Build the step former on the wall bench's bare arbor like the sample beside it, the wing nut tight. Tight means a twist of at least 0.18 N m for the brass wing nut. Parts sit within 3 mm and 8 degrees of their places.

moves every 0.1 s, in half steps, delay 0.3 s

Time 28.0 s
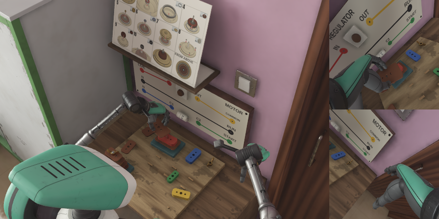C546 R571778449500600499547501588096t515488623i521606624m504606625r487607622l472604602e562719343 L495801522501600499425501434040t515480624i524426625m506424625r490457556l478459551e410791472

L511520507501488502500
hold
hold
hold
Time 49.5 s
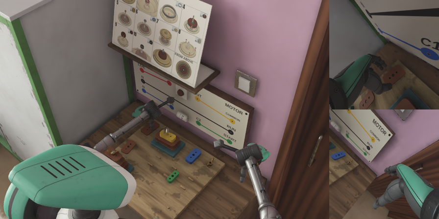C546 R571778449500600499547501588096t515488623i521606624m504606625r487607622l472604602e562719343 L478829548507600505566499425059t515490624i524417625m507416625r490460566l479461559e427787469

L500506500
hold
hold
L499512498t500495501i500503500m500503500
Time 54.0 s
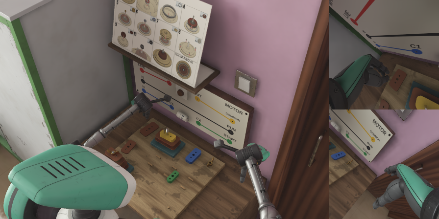C546 R571778449500600499547501588096t515488623i521606624m504606625r487607622l472604602e562719343 L478815548504600504524502403000t515462625i523448626m506446626r490460566l479461559e415788472

L500534497500480497500t500518500i500479501m500482500
L499528496500472497500t500516499i500480500m500484499
L500524497500466497500m500490500
L502520499499466498500t500506500m500495500
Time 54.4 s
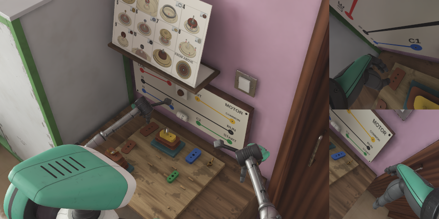C546 R571778449500600499547501588096t515488623i521606624m504606625r487607622l472604602e562719343 L478822547505600504531502405038t515480625i523427626m506426626r490460566l479461559e417791470

L500520500499466498500
L498518501500468497500
L499520498500470497500
L499518498499476498500
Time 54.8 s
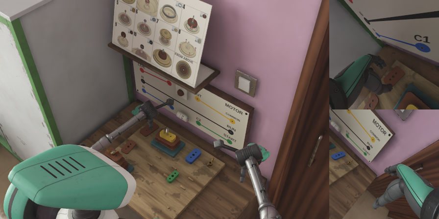C546 R571778449500600499547501588096t515488623i521606624m504606625r487607622l472604602e562719343 L479827547505600504553501415060t515491624i523415625m506415625r490460566l479461559e424789469

L500514500499484498500
L500508500
hold
hold
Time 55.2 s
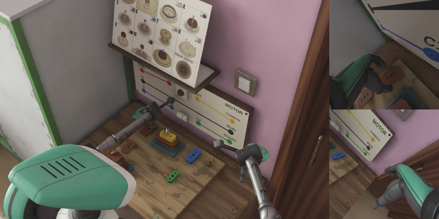C546 R571778449500600499547501588096t515488623i521606624m504606625r487607622l472604602e562719343 L478831547506600504567499426061t515491625i523415625m506415625r490460566l479461559e429787468

hold
L498512501t500494500i500505500m500505500
L497524502
L498526501i500505500m500505500
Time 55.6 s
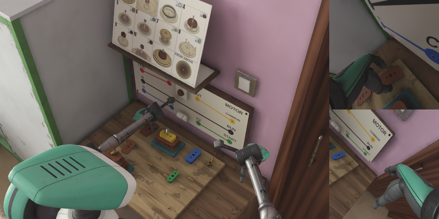C546 R571778449500600499547501588096t515488623i521606624m504606625r487607622l472604602e562719343 L479831547506600504568499427061t515491625i523415625m506415625r490460566l479461559e429787468

L500518500t500496500i500505500m500505500
L500510500t500496500i500505500m500505500
Lt500496500i500505500m500505500
L500502500500500500500t500496500i500505500m500505500
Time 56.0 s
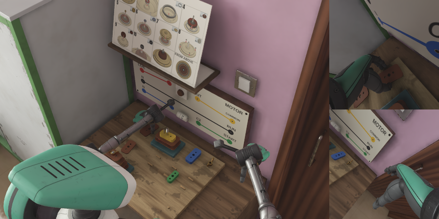C546 R571778449500600499547501588096t515488623i521606624m504606625r487607622l472604602e562719343 L478836547506600504568499427049t515485625i523421625m506421626r490460566l479461559e430787467

Lt500496500i500504500m500505500
L502502499t500501500i500501500m500500499
Lt500495499m500502499
Lt500492499i500502500m500503499r500500498l500499498
L499500498r500500497
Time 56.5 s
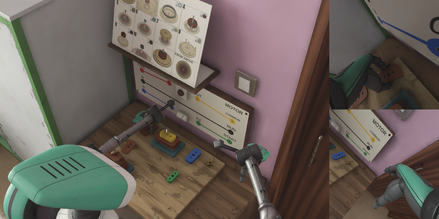C546 R571778449500600499547501588096t515488623i521606624m504606625r487607622l472604602e562719343 L478836548506600505568500427042t515483625i524427625m506425626r490460566l479461559e430787467

L499500498t500492499i500504500m500504500l501500497
L500500500i500505499m500505499r500500497l501500498
L500500500m500505499r500500497l500500498
Lt500494499m500505499l500500498
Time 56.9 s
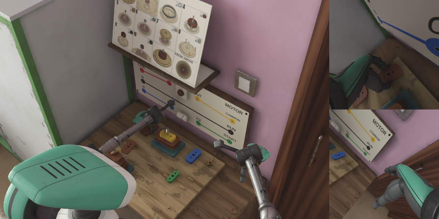C546 R571778449500600499547501588096t515488623i521606624m504606625r487607622l472604602e562719343 L478836547506600505568499427039t515480625i524427626m506425625r490460563l479461557e430787467

L500502500t500495499i500502500m500504500r500499498l500499498
L500500500t500494499r500499498l500499498
Lm500504499r500499497l500499498
L500498500l500499498
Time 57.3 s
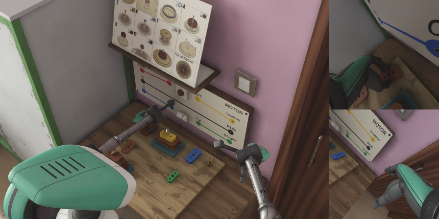C546 R571778449500600499547501588096t515488623i521606624m504606625r487607622l472604602e562719343 L478835547506600505568499427032t515477624i524430625m507428625r490460560l479460554e430787467

L499492498
L497482500r499499498l500499499
L498470501500506500500
L500460500501516502500
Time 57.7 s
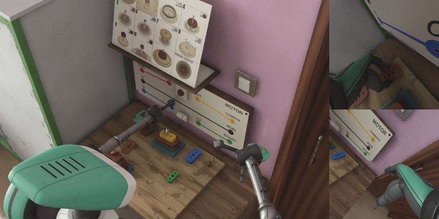C546 R571778449500600499547501588096t515488623i521606624m504606625r487607622l472604602e562719343 L478835547506600505568499427032t515476624i524432625m507428625r490459558l478459552e430787467

L500458500500526503500r500498499l500500499
L500458500500534503500
L500456500500538503500e457506513
L499456498500540503500
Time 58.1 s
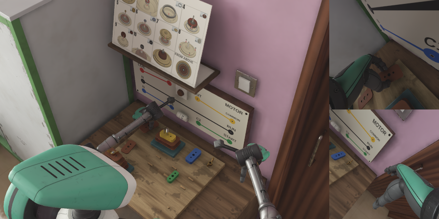C546 R571778449500600499547501588096t515488623i521606624m504606625r487607622l472604602e562719343 L478828547506600504560500420031t515476624i524432625m507428625r490458556l478458551e426788468

L500456500501540502500
L500458500501538502500
L500458500500538503500
L502456499500538503500
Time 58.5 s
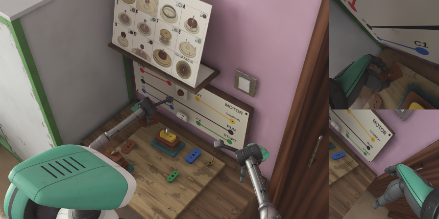C546 R571778449500600499547501588096t515488623i521606624m504606625r487607622l472604602e562719343 L478817547505600504532502405031t515476624i524432625m507428625r490457556l478458551e418789471

L503456498498540501500
L506458495498540501500
L511462489500538503500
L518466484500538503500
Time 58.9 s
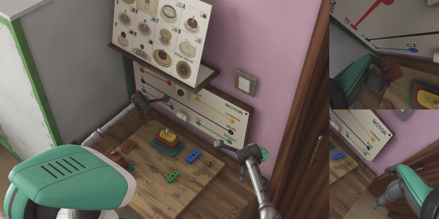C546 R571778449500600499547501588096t515488623i521606624m504606625r487607622l472604602e562719343 L479809547504600502503502400031t515476624i524432625m507428625r490457556l478458551e412788472

L522474480498538501500
L526480477498538501500
L529488472498540501500
L531494471500540500500
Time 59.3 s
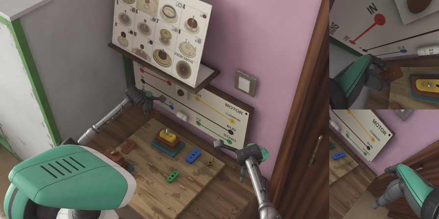C546 R571778449500600499547501588096t515488623i521606624m504606625r487607622l472604602e562719343 L482803544502600501479502402031t515476624i524432625m507428625r490457556l478458551e410787474

L531498471498538501500
L532500470498536501500e500496500
L545500457498528501500e512498499
L555500447500516500500e523504494
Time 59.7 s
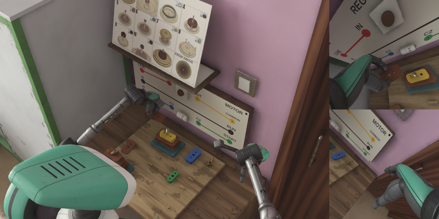C546 R571778449500600499547501588096t515488623i521606624m504606625r487607622l472604602e562719343 L488801538501600501452501412031t515476624i524432625m507428625r490457556l478458551e409787474

L551512452e524510492
L535522467499502498500
L516520485
hold
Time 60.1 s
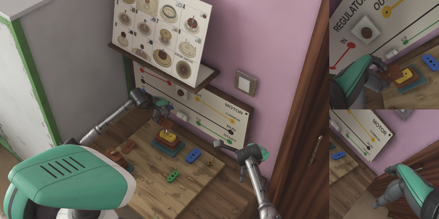C546 R571778449500600499547501588096t515488623i521606624m504606625r487607622l472604602e562719343 L498802529501600500440501420031t515476624i524432625m507428625r490457556l478458551e413787473

hold
hold
L497502500496498495500
L496504498493498488500
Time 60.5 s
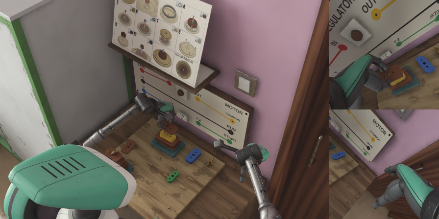C546 R571778449500600499547501588096t515488623i521606624m504606625r487607622l472604602e562719343 L500805527501600500440501420031t515476624i524432625m507428625r490457556l478458551e414789472

L494504499492498486500
L493502501492496486500
L496504501
L499508498
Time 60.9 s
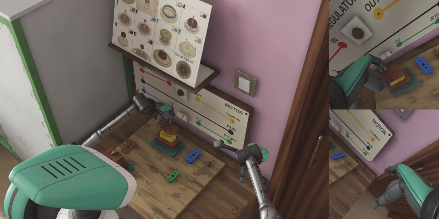C546 R571778449500600499547501588096t515488623i521606624m504606625r487607622l472604602e562719343 L500805526508600496441501420031t515476624i524432625m507428625r490457556l478458551e412790471

L502512499
L500512500
hold
hold
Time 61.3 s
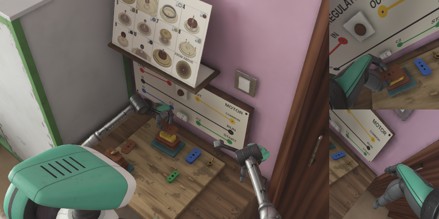C546 R571778449500600499547501588096t515488623i521606624m504606625r487607622l472604602e562719343 L500807526511599494442502419031t515476624i524432625m507428625r490457556l478458551e411792470

hold
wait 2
L500514500
L500528500
L499536498
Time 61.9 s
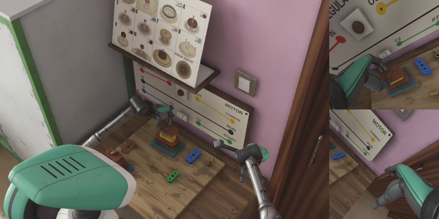C546 R571778449500600499547501588096t515488623i521606624m504606625r487607622l472604602e562719343 L499808526511599494442502419031t515476624i524432625m507428625r490457556l478458551e411792470

L499532498
L500526500
L500518500
hold
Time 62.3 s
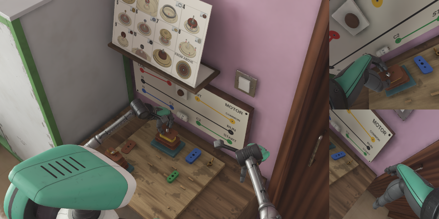C546 R571778449500600499547501588096t515488623i521606624m504606625r487607622l472604602e562719343 L499814526511599494442502419031t515476624i524432625m507428625r490457556l478458551e410795469

hold
hold
hold
L500500500
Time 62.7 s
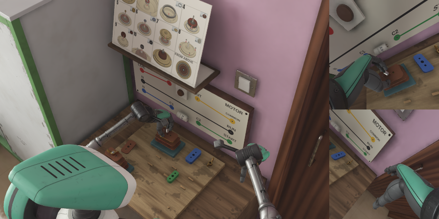C546 R571778449500600499547501588096t515488623i521606624m504606625r487607622l472604602e562719343 L500817527511599494442502419031t515476624i524432625m507428625r490457556l478458551e410796468

L500498500t500496499m499504499r500501501l500500501
L500496500t500501500i500495500m500499500r500502503
L500484500500502500500t500507500i500491500m500495500r500503508l501502505
L499466498t500509500i500490500m500493500r500501505l501502508
L499454496502510499500r500501503
L501454492504524499500r500500502
L504468482504534499500
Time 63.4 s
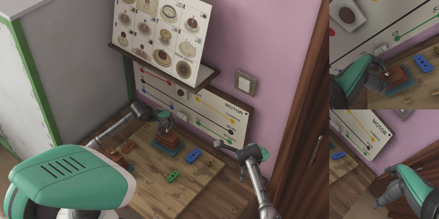C546 R571778449500600499547501588096t515488623i521606624m504606625r487607622l472604602e562719343 L500812526511599494441502420045t515483624i524423625m506422625r490459562l479461557e410794469

L507486469503538500500r500500502
L508504461504540502500r500500502
L506514459506540501500r500500502
L505520458504540499500
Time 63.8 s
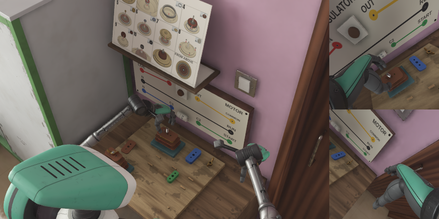C546 R571778449500600499547501588096t515488623i521606624m504606625r487607622l472604602e562719343 L500807523510599495425504434049t515485624i524421625m506421625r490460564l478460559e409793470

L506520459503538500500r500500501
L508520458503538500500
L508520458504540502500
L506520459504540502500
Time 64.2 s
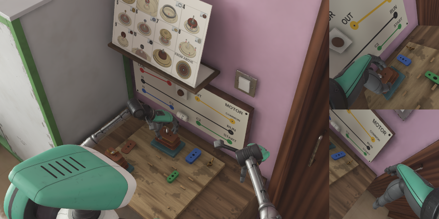C546 R571778449500600499547501588096t515488623i521606624m504606625r487607622l472604602e562719343 L501810514508600496409506458049t515485624i524421625m506421625r490460566l478460559e406795469

L506520459503540500500
L508520458503538500500
L508520458503538500500
L506520459501540502500
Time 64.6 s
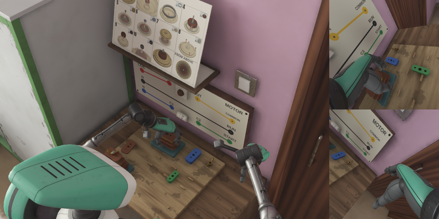C546 R571778449500600499547501588096t515488623i521606624m504606625r487607622l472604602e562719343 L503815506506600497401506486049t515485624i524421625m506421625r490460566l478460559e406796468

L508520461501540502500
L508520461502538503500
L508522461502538503500
L508522461501538502500
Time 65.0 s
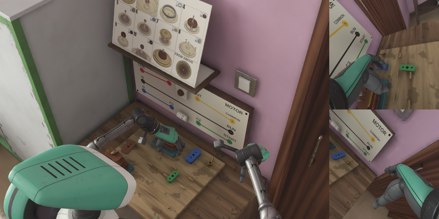C546 R571778449500600499547501588096t515488623i521606624m504606625r487607622l472604602e562719343 L505820496504600498402505518049t515485624i524421625m506421625r490460566l478460559e408797468

L508522461501538502500
L508524461501540502500
L507526464501540502500
L503528472501534502500
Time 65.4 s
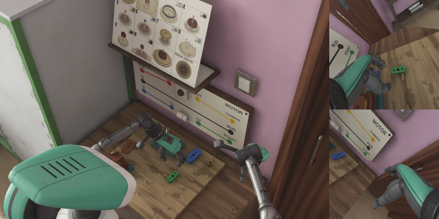C546 R571778449500600499547501588096t515488623i521606624m504606625r487607622l472604602e562719343 L506824489503600499409503542049t515485624i524421625m506421625r490460566l478460559e411797467

L502526480501524502500
L501520489501514502500
hold
hold
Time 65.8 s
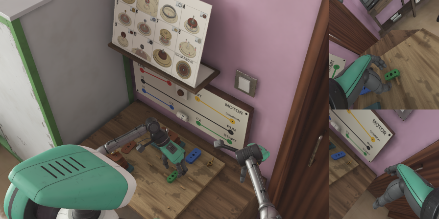C546 R571778449500600499547501588096t515488623i521606624m504606625r487607622l472604602e562719343 L507830483501600500422501563049t515485624i524421625m506421625r490460566l478460559e416797466

hold
L498510501t500495500i500504500m500505500
L497520502
L498522501i500505500m500505500
L500516500t500496500i500504500m500505500
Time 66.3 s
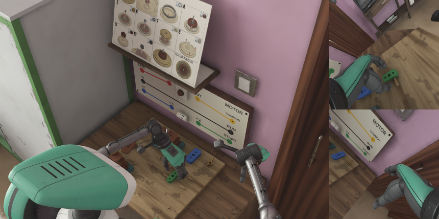C546 R571778449500600499547501588096t515488623i521606624m504606625r487607622l472604602e562719343 L507831482501600500424501565049t515485624i524421625m506421625r490460566l478460559e416797466

L500508500i500504500m500505500
Li500504500m500505500
Lt500497500i500504500m500505500
Li500504500m500505500
